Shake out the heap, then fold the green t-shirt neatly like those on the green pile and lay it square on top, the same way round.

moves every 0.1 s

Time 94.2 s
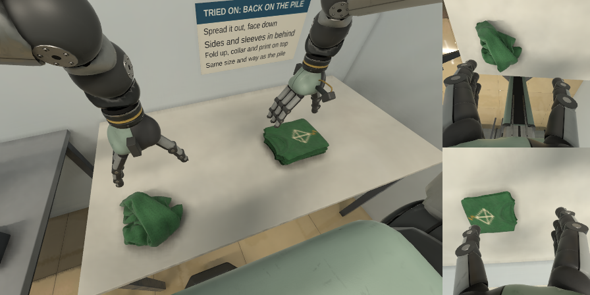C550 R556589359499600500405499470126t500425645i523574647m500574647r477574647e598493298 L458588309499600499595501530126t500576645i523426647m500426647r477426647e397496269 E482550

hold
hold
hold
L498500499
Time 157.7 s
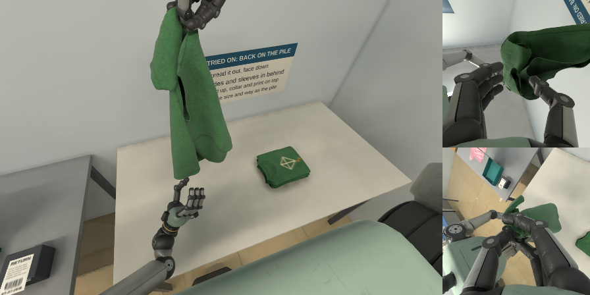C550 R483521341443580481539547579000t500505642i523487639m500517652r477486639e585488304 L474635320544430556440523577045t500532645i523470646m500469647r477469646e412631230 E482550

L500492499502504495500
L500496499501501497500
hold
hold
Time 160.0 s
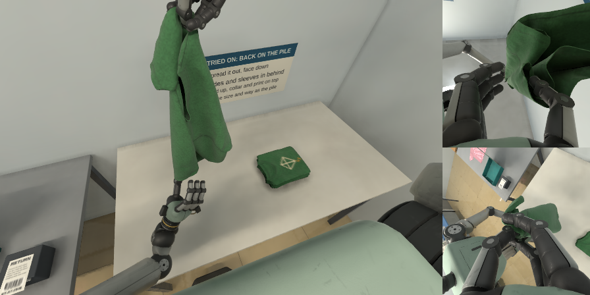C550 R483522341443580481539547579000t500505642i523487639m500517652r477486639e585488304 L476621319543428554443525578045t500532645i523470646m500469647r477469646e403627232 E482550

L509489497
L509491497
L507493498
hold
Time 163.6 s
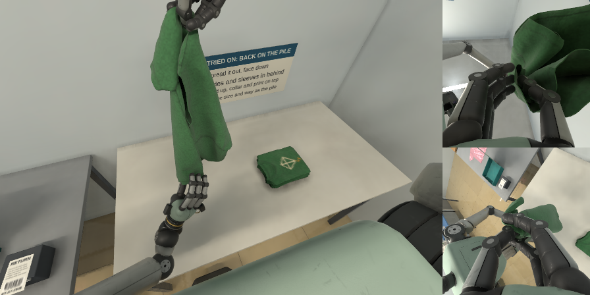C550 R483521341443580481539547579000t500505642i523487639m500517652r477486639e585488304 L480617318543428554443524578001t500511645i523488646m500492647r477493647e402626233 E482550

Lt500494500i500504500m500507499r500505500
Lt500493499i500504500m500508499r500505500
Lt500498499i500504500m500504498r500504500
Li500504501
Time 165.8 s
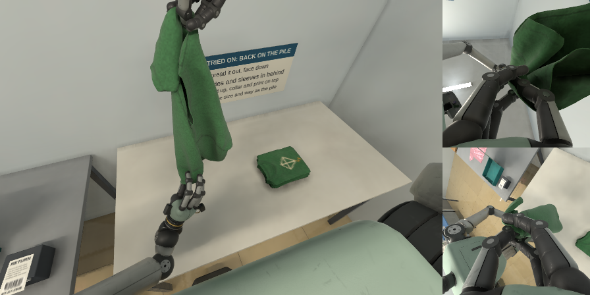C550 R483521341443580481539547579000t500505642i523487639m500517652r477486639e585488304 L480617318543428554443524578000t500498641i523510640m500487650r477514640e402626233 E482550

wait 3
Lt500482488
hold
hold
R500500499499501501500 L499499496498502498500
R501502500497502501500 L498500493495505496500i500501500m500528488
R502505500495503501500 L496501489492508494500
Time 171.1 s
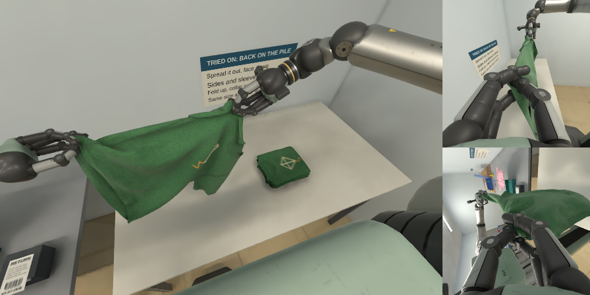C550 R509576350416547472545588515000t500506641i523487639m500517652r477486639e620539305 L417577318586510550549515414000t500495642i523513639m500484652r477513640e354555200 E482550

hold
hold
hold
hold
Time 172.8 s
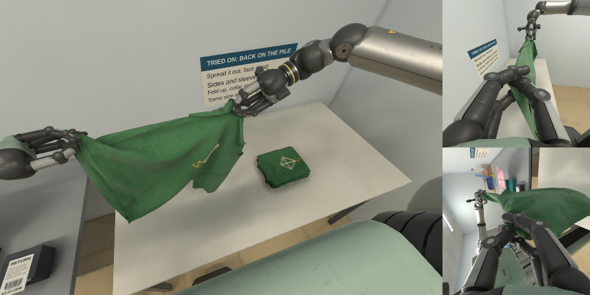C550 R509576350416547472544588515000t500505641i523487639m500517652r477486639e620539305 L417577319586510550549514414000t500495642i523513639m500484652r477513640e355555200 E482550

hold
hold
hold
hold
hold
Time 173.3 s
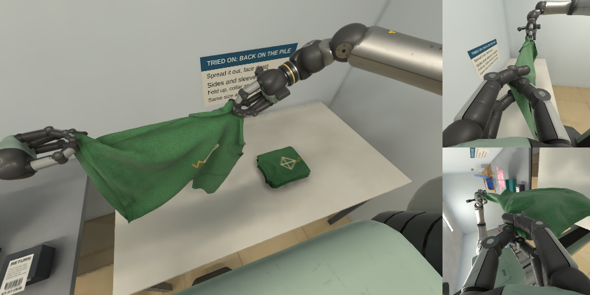C550 R509576350416547472544588515000t500506641i523487639m500517652r477486639e620539305 L417577319586510550549514414000t500495642i523513639m500483652r477513640e355555200 E482550

hold
hold
hold
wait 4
R501499499497500499500 L500499498
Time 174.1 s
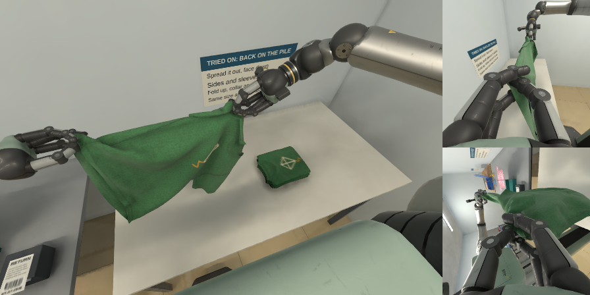C550 R510576350416547471545588514000t500505641i523487639m500517652r477486639e620539305 L417577319586510550549514414000t500495642i523513639m500484652r477513640e355555200 E482550

R502499500493500497500 L499499498
R503500500489500496500e491493509 L498499498
R503499501487500495500 L497499498
R503499501486500495500 L497499497
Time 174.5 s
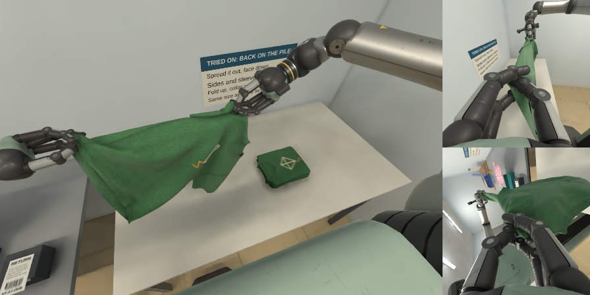C550 R511577350419546464550587500000t500505641i523487639m500517652r477486639e617537308 L416577318586510550549514414000t500496642i523513639m500484652r477513640e355555200 E482550

R503500500485500495500 L497499497
R504500500485500495500 L497499497
R504499501485500495500 L497499497
R504499501485500495500 L497499498
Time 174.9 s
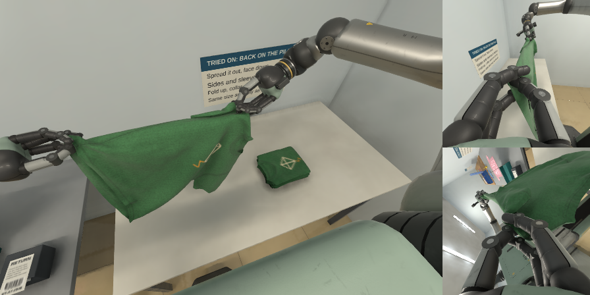C550 R512577351422542453556580480000t500505641i523487639m500517652r477486639e613536313 L414577318586510550549514414000t500496642i523513639m500484652r477513640e355554199 E482550

R504500500486500495500 L497499498
R503500500488500495500 L498499498
R502499500491500497500 L499499497
R502499499
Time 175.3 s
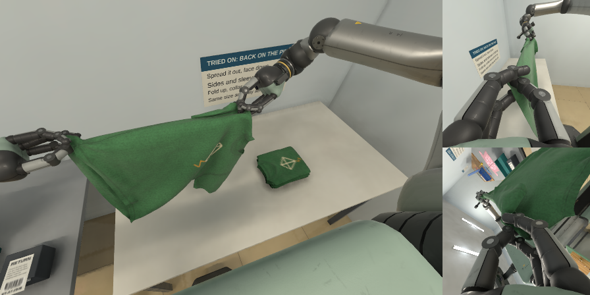C550 R513577351424538447560573467000t500505641i523487639m500517652r477486639e609536316 L413577317586510551549514414000t500495642i523513639m500483652r477513640e355554199 E482550

R502499499499500499500
hold
hold
L500500499
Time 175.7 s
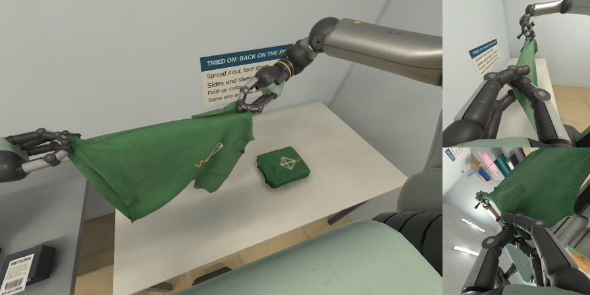C550 R513577351425539447561572467000t500505641i523487639m500517652r477486639e608535316 L413577317586510550549514414000t500496642i523513639m500484652r477513640e355553199 E482550

hold
hold
hold
hold
R497470507 L499470508
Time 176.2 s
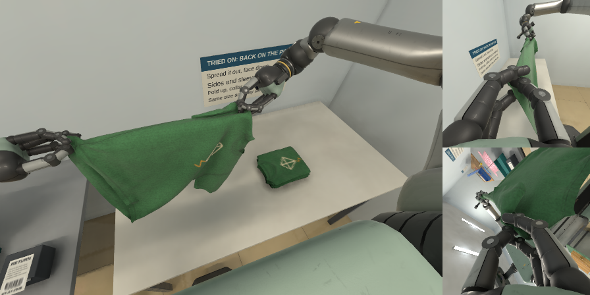C550 R513577351425539447561572467000t500505641i523487639m500517652r477486639e608535316 L413577317586510550549514414000t500495642i523513639m500484652r477513640e355554199 E482550

R493446515 L497445516
R493457511 L497456511
R498495500 L500494500
R507547481 L507547481
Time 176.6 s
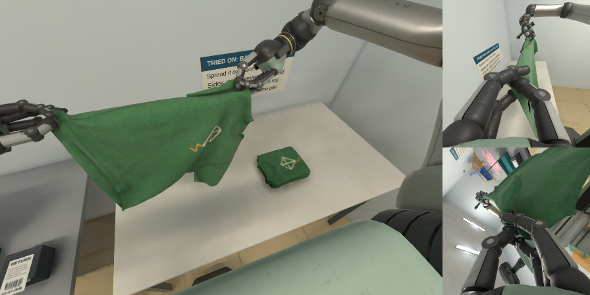C550 R511563355425539447561572467000t500506641i523487639m500517652r477486639e605529318 L413563322586510550549514414000t500495642i523513639m500483652r477513640e355555202 E482550

R514584466 L512584467
R513565472 L510564472
R505514492 L503513493
R493455522 L492455521
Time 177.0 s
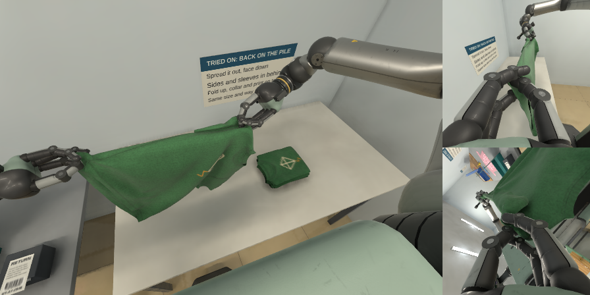C550 R514586346425538447560573467000t500505641i523487639m500517652r477486639e611540315 L415586313586509551549514414000t500496642i523513639m500484652r477513640e355553197 E482550

R486425537 L486425536
R494484507 L495485507
R508559470 L509560471
R515560466 L514559466
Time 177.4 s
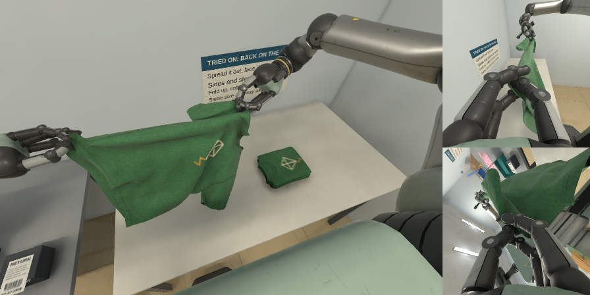C550 R513580349425539446561572467000t500505641i523486639m500517652r477486639e611537315 L415581316586510550549514414000t500495642i523513639m500484652r477513640e356554197 E482550

R510520483 L509518483
R499479509 L498477509m500533485
R491460526 L490459526
R489468526 L488468526e496509518
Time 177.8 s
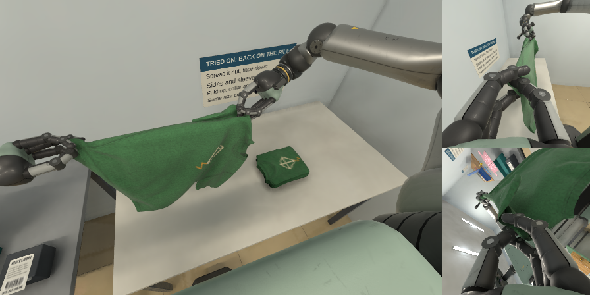C550 R512580351424538447560573467000t500506641i523486639m500518652r477486639e606536319 L414580317586510551549515414000t500495642i523513639m500483652r477513640e353556201 E482550

R492490515 L492489515
R498498504 L498497504
hold
R505498495
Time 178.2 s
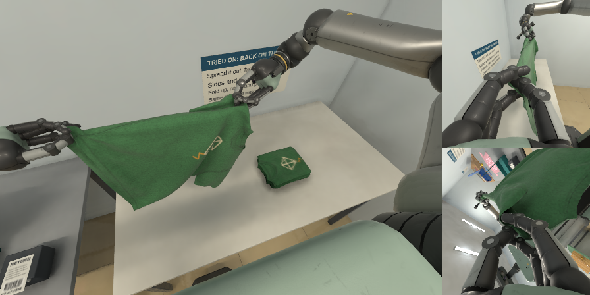C550 R511574355425539447561572467000t500505641i523486639m500517652r477486639e605534319 L413575322586510550549514414000t500496642i523513639m500484652r477513640e355556202 E482550

hold
hold
L499500501
hold
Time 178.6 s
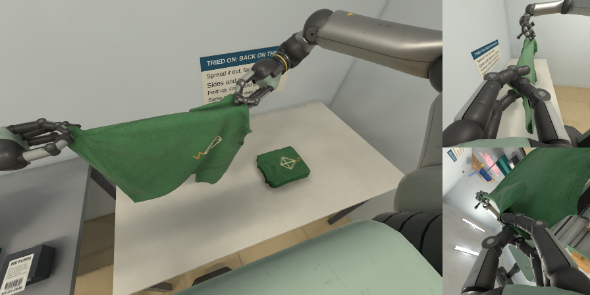C550 R511574356425539447561573467000t500505641i523486639m500517652r477486639e604534320 L412574323586510550549514414000t500495642i523513639m500483652r477513640e354556203 E482550

hold
hold
hold
hold
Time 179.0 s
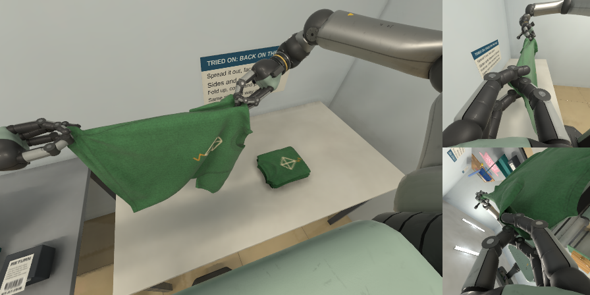C550 R511574355425539447561573467000t500505641i523486639m500517652r477486639e604534319 L412574322586510550549514414000t500496642i523513639m500484652r477513640e354556203 E482550

hold
hold
hold
hold
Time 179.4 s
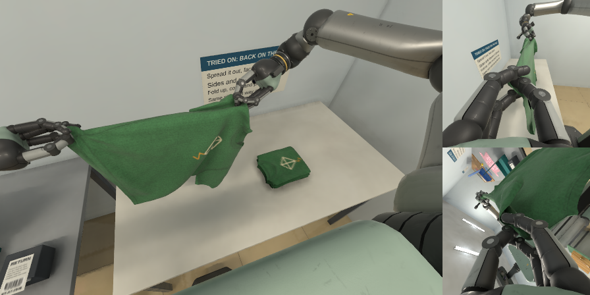C550 R511574355425539447561573467000t500505641i523486639m500517652r477486639e604534319 L412574322586510550549514414000t500495642i523513639m500484652r477513640e354556203 E482550

hold
hold
hold
hold
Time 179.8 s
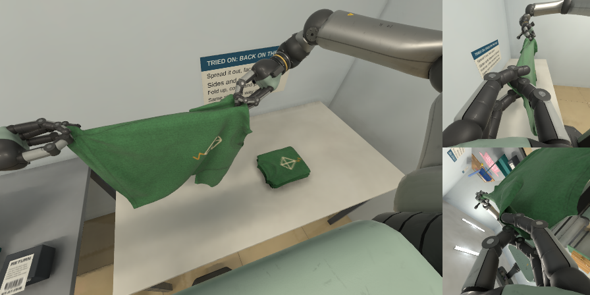C550 R511574355425539447561573467000t500506641i523486639m500517652r477486639e604534319 L412574322586510550549514414000t500495642i523513639m500483652r477513640e354556203 E482550

hold
hold
hold
hold
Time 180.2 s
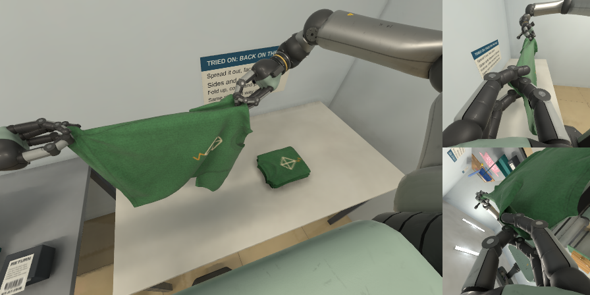C550 R511574355425539447561573467000t500505641i523486639m500517652r477486639e604534319 L412574322586510550549514414000t500496642i523513639m500484652r477513640e354556203 E482550

hold
hold
hold
hold
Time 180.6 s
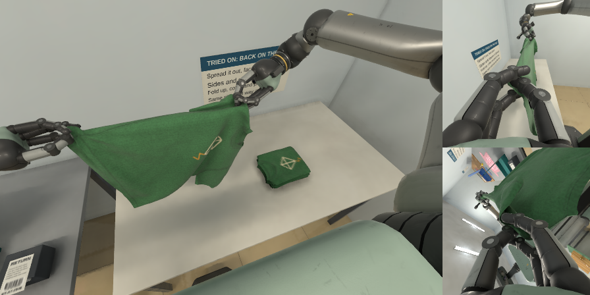C550 R511574355425539447561573467000t500505641i523486639m500517652r477486639e604534319 L412574322586510550549514414000t500495642i523513639m500484652r477513640e354556203 E482550

hold
hold
hold
hold
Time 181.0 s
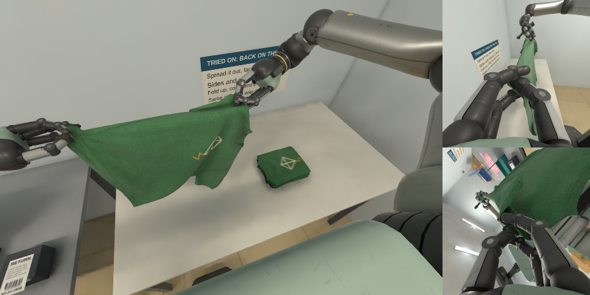C550 R511574355425539447561573467000t500506641i523486639m500518652r477486639e604534319 L412574322586510550549514414000t500495642i523513639m500483652r477513640e354556203 E482550

hold
hold
hold
hold
hold
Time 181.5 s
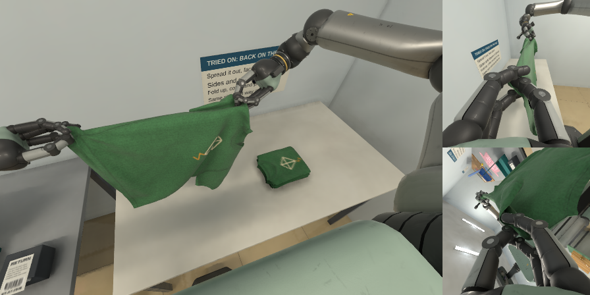C550 R511574355425539447561573467000t500505641i523486639m500517652r477486639e604534319 L412574322586510550549514414000t500496642i523513639m500484652r477513640e354556203 E482550

hold
hold
hold
hold
hold
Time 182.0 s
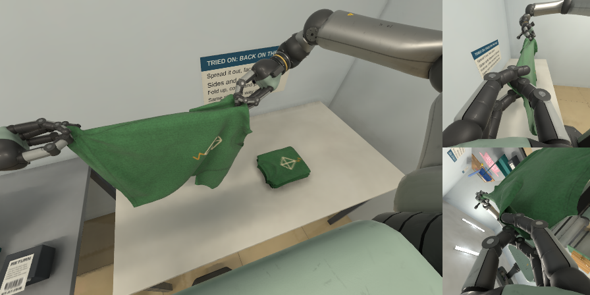C550 R511574355425539447561573467000t500506641i523486639m500518652r477486639e604534319 L412574322586510550549514414000t500495642i523513639m500483652r477513640e354556203 E482550

B504500500
B513501502
B525502504
B532502506
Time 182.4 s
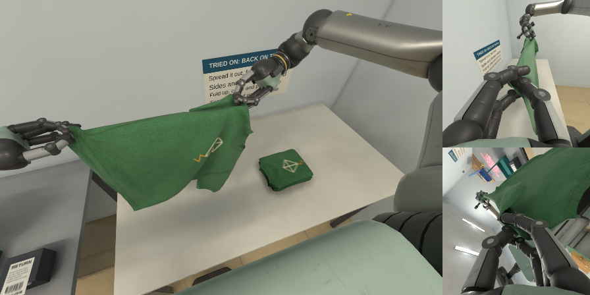C550 R510574356425539447560573468000t500505641i523486639m500517652r477486639e603534322 L412574323586510551549514414000t500496642i523513639m500484652r477513640e353557206 E482550

B532502505
B524502504
hold
hold
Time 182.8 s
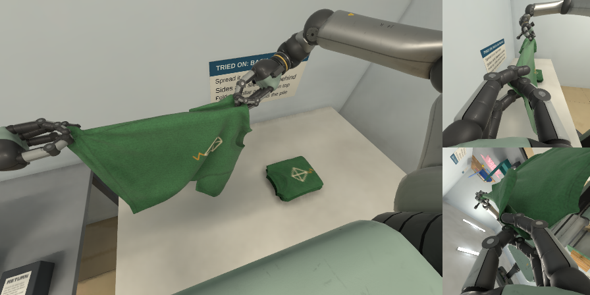C551 R511575354425539446561572467000t500505641i523486639m500517652r477486639e606533315 L413575321586510550549513414000t500495642i523513639m500484652r477513640e356556199 E482550

hold
hold
hold
hold
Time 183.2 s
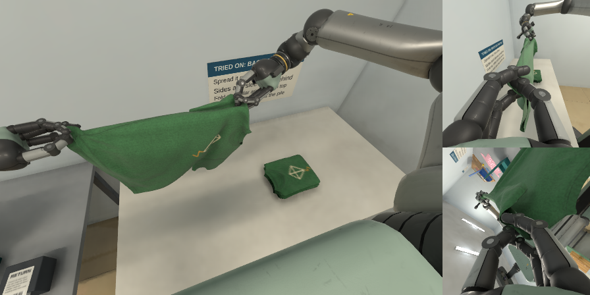C550 R510574356425539447560573468000t500506641i523486639m500518652r477486639e603534321 L412574323586510550549514414000t500495642i523513639m500483652r477513640e353556205 E482550

hold
hold
hold
hold
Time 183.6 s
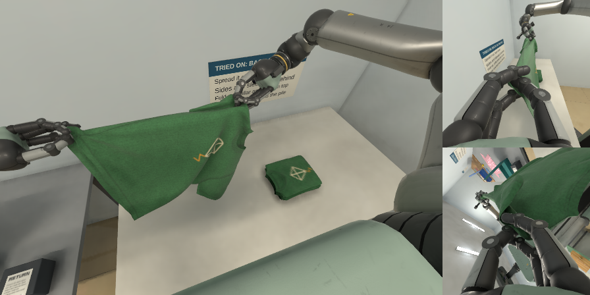C550 R511574355425539447561572467000t500505641i523486639m500517652r477486639e605534319 L413574322586510550549514414000t500496642i523513639m500484652r477513640e355556202 E482550

R502498497 L502498497
E510504
R499501502 E533513
E559523
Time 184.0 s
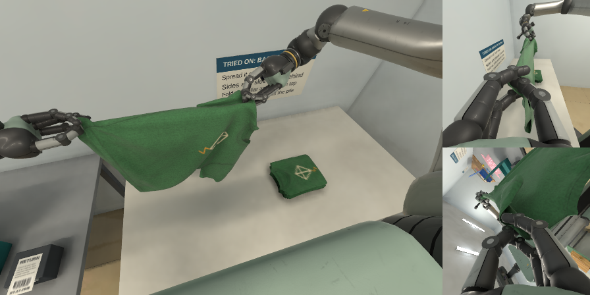C551 R516574355423539450559573465000t500505641i523486639m500517652r477486639e608534315 L417574327588510547545514412000t500495642i523513639m500483652r477513640e353556210 E484551

E571527
E559523
hold
hold
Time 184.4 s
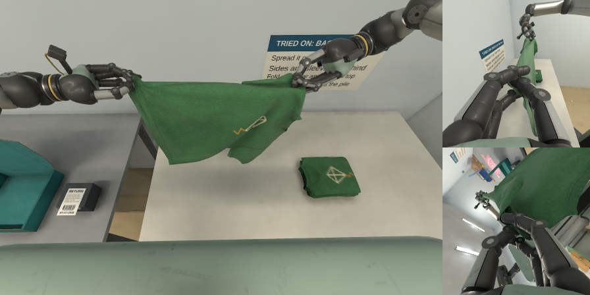C557 R548572347412539472548573451000t500506641i523486639m500517652r477486639e626532285 L445572346597510522520514403000t500496642i523513639m500484652r477513640e353554250 E499557

hold
hold
hold
hold
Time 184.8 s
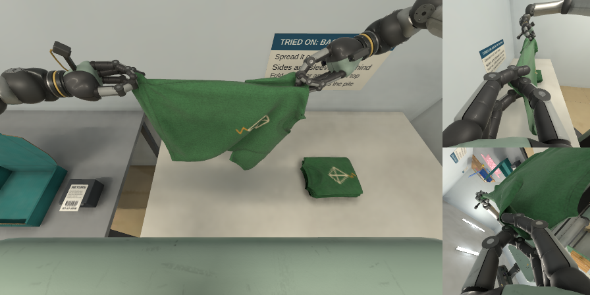C557 R549572347412539473547572450000t500505641i523486639m500517652r477486639e627531283 L446572347597510521520514403000t500496642i523513639m500484652r477513640e353554251 E500557

hold
R500502503501503500500 L499500503500498500500
R500506510502506501500 L498502510500496500500
R500511517503509502500 L498504518499494500500
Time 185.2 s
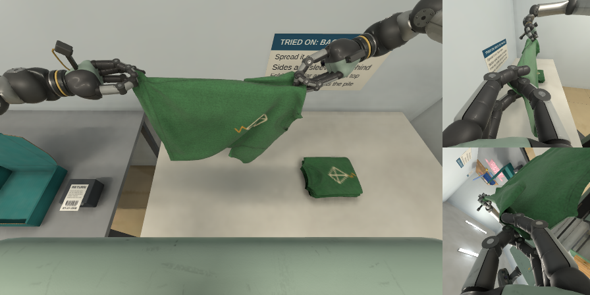C557 R549574351410538479544574449000t500506641i523486639m500517652r477486639e628534283 L445573350596510525523514404000t500495642i523513639m500483652r477513640e354555252 E500557

R500514522503511503500 L498504523499493500500
R499516524504513503500 L497504526500492500500
R499516524504514503500 L496504526500492500500
R499515523504514503500 L496504525499491500500
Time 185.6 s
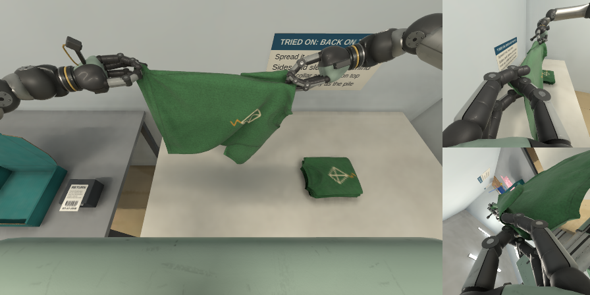C557 R548581361406535497531578446000t500505641i523486639m500517652r477486639e630543281 L444575362593510535534512407000t500496642i523513639m500484652r477513640e355559257 E500557

R499515523505514503500 L497504524499491500500
R499515524505514503500 L496505525499491500500
R499515524504514503500 L496505525500492500500
R499516524504514503500 L496504526500492500500
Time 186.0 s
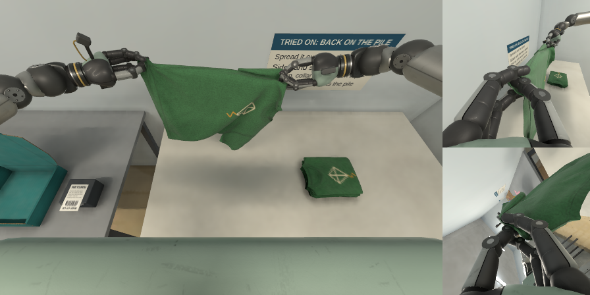C557 R548588373407531518517583446000t500505641i523486639m500517652r477486639e631551280 L443578374588510546545511411000t500495642i523513639m500483652r477513640e357563262 E500557

R499516524504513503500 L496504526499491500500
R498515523504513503500 L497505524499491500500
R498516524505514503500 L497505524499491501500
R498515524505514503500 L496504525499491501500e507505514
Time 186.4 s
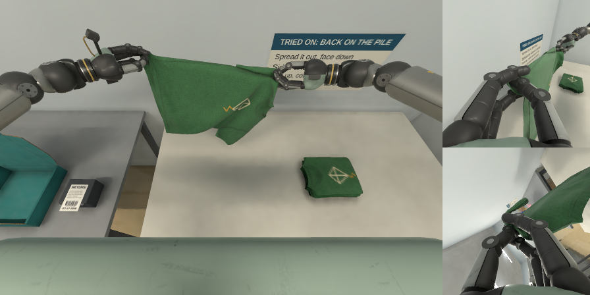C557 R547594383410526535505586449000t500506641i523486639m500518652r477486639e630558280 L442580384582512555555510417000t500494641i523513639m500483652r477513640e360567267 E500557

R499515523504514503500 L496504524500492500500
R499512519503512503500 L497503520500493500500
R499509513503508502500 L498502514500495500500
R500504506502505501500 L498499506500497500500t500482487
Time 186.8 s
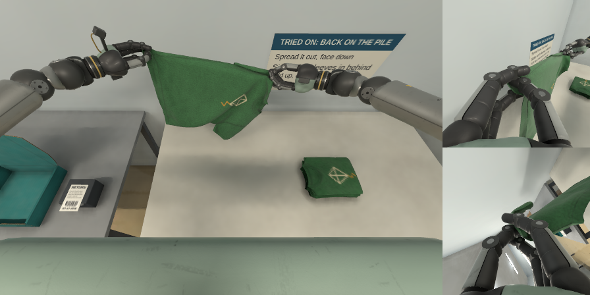C557 R546600392416520550493588453000t500505641i523486639m500517652r477486639e628563281 L441582394577512563562510422000t500495641i523513639m500484652r477513640e363569272 E500557

hold
L499498497
R502499498
hold
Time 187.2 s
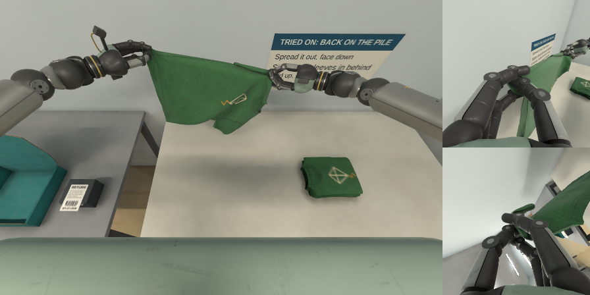C557 R547599392416520551492588453000t500506641i523486639m500517652r477486639e628564281 L441582394576512564563510423000t500495642i523513639m500483652r477513640e363569273 E500557

hold
hold
L499499498
hold
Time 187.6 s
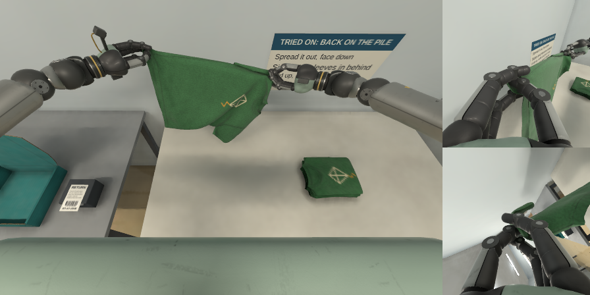C557 R547600392416520551492588453000t500506641i523486639m500518652r477486639e628564281 L441582394576512564563510423000t500494641i523513639m500483652r477513640e363569272 E500557

hold
hold
hold
hold
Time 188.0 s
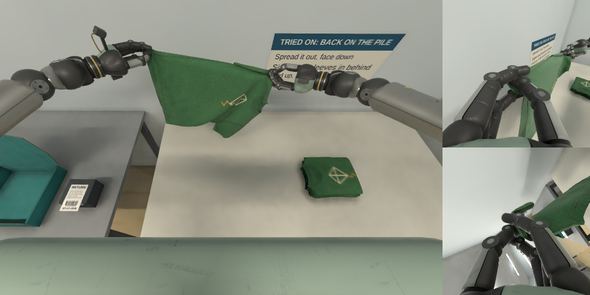C557 R547600392416520551492588453000t500505641i523486639m500517652r477486639e628564281 L441582394576512564563510423000t500495642i523513639m500483652r477513640e363569273 E500557

hold
hold
hold
hold
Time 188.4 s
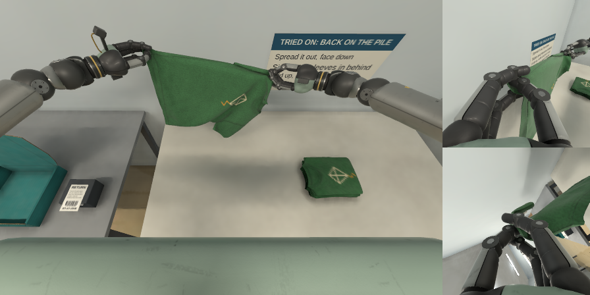C557 R547600392416520551492588453000t500506641i523486639m500518652r477486639e628564281 L441582394576512564563510423000t500494641i523513639m500483652r477513640e363569273 E500557

hold
hold
hold
hold
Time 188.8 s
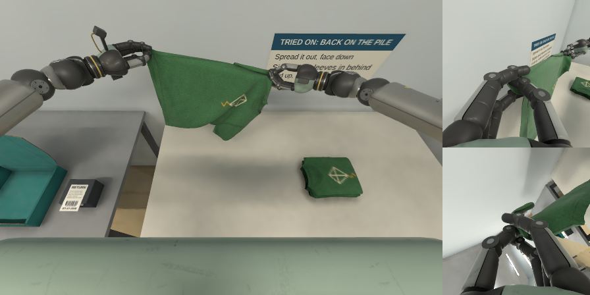C557 R547600392416520551492588453000t500506641i523486639m500518652r477486639e628564281 L441582394576512564563510423000t500495641i523513639m500483652r477513640e363569273 E500557

hold
hold
hold
hold
